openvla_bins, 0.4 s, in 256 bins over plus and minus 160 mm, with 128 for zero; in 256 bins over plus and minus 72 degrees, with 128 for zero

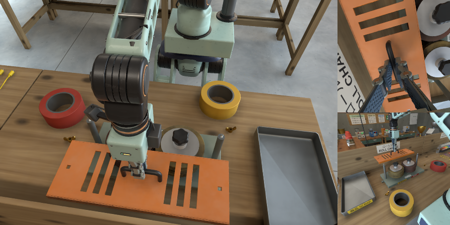R -66 129 552, 0 63 78, 15 -77 62, 11. Base. Camera 729, 1 -63 -77

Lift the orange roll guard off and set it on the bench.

124 187 167 128 128 128 0 128 128 128
